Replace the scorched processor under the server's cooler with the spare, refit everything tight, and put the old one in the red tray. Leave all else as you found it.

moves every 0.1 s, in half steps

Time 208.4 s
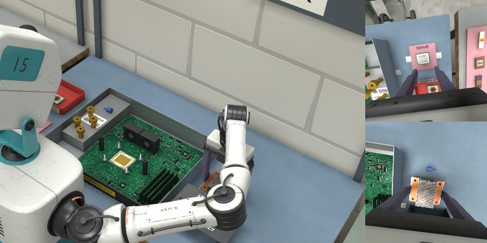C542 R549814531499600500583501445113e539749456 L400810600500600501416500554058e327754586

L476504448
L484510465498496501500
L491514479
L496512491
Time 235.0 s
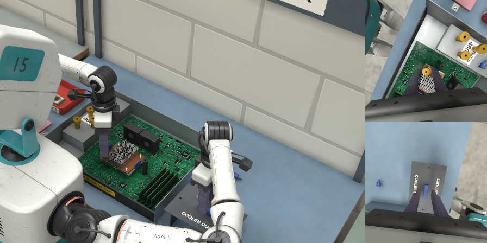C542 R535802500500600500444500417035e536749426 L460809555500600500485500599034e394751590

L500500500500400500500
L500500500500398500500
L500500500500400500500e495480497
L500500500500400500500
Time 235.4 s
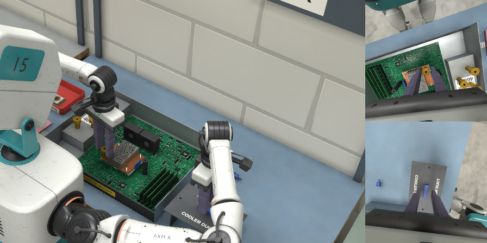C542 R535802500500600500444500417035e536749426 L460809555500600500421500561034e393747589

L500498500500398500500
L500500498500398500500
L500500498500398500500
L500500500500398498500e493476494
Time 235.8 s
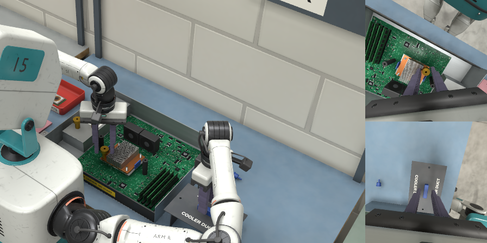C542 R535802500500600500444500417035e536749426 L460809555499600500401500487034e393744588

L500500500499398498500
L500500500498398500500
L500500500500398500500
L500498500500400500500e499474489
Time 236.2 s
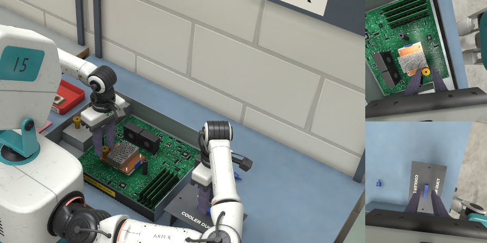C542 R535802500500600500444500417035e536749426 L460809555500600500439500420034e392739587

L500500500500400500500
L500500500500398500500
L500500500500398500500
L500500500500398500500e497474487
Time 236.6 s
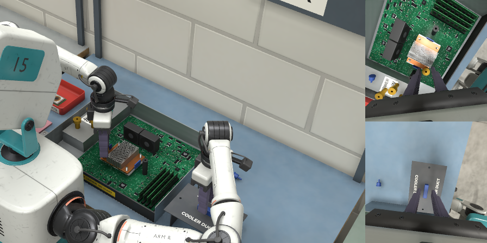C542 R535802500500600500444500417035e536749426 L460809555500600500513500401034e391734585

L500500500500398500500
L500500500500400500500
L500500500500400500500
L500500500500398500500e497468481
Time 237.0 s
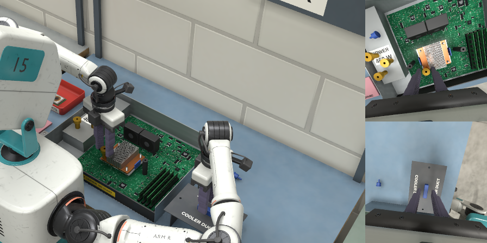C542 R535802500500600500444500417035e536749426 L460809555500600500579500439034e391728582

L500500500500398500500
L500498500500398500500
L500500500500398500500
L500500500500400500500
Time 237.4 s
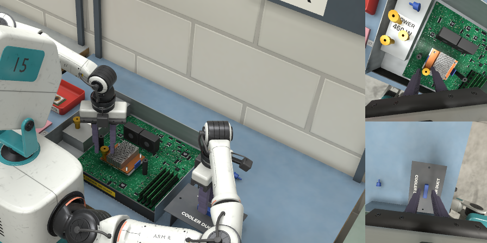C542 R535802500500600500444500417035e536749426 L460809555500600500599500513034e391721577

L500500500500400500500
L500500500500406500500
L500500500500442500500
L500500500500480500500
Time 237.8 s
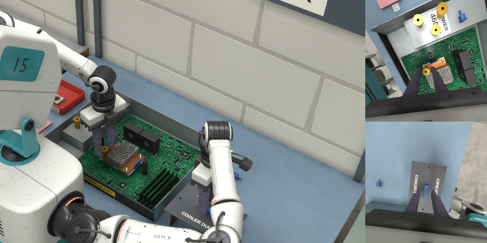C542 R535802500500600500444500417035e536749426 L460809555500600500572500569034e391716572

hold
hold
L500500500500502500466
hold
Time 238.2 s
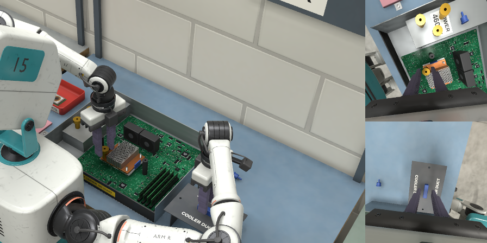C542 R535802500500600500444500417035e536749426 L460809555500600500571500570034e391716572

hold
hold
hold
hold
L500500500500506500500
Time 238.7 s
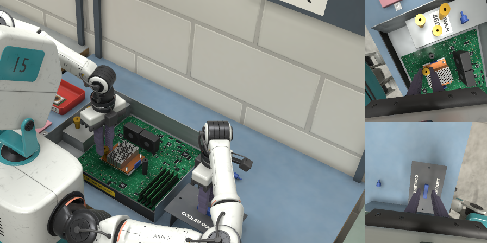C542 R535802500500600500444500417035e536749426 L460809555500600500572500570023e391716572

L500500500500544500500
L500500500500584500500
L500500500500600500500
L500500500500602500500e498524522
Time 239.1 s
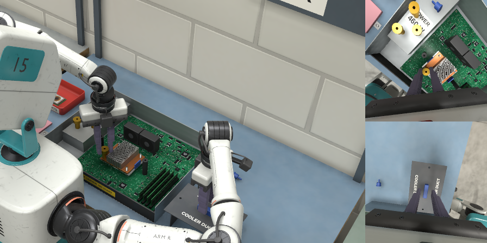C542 R535802500500600500444500417035e536749426 L460809555500600500597500524023e391721576

L500500500500602500500
L500500500500602500500
L500500500500602500500
L500500500500602500500
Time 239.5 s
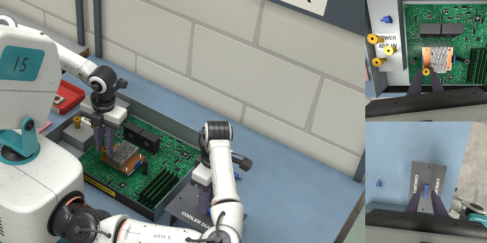C542 R535802500500600500444500417035e536749426 L460809555500600500586500448023e391727581

L500500500500602500500
L500500500500602500500
L500500500500604500500e501520511
L500500500500604500500
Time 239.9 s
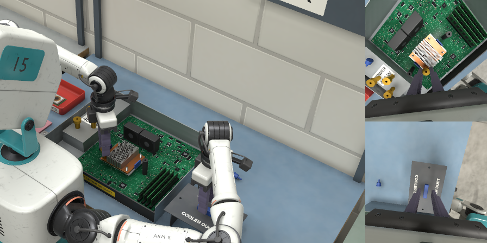C542 R535802500500600500444500417035e536749426 L460809555500600500523500403023e391733584

L500500500500602500500
L500500500500602500500
L500500500500602500500
L500500500500602500500
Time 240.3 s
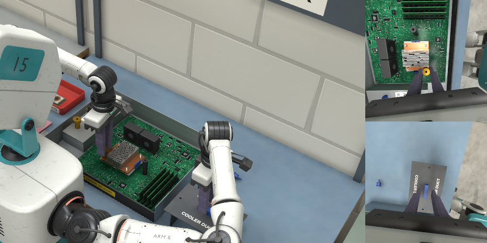C542 R535802500500600500444500417035e536749426 L460809555500600500448500415023e392739587

L500500500500604500500e500516506
L500500500500604500500
L500500500500602500500
L500500500500602500500
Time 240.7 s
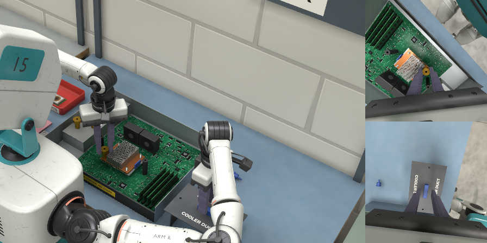C542 R535802500500600500444500417035e536749426 L460809555500600500403500478023e393743588

L500500500500604500500
L500500500500604500500e501514504
L500500500500602500500
L500500500500602500500
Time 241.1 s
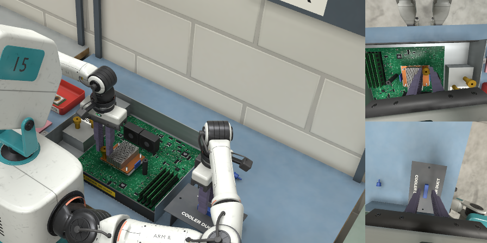C542 R535802500500600500444500417035e536749426 L460809555500600500416500554023e393747589

L500500500500602500500
L500500500500602500500
L500500500500604500500
L500500500500596500500e502508500
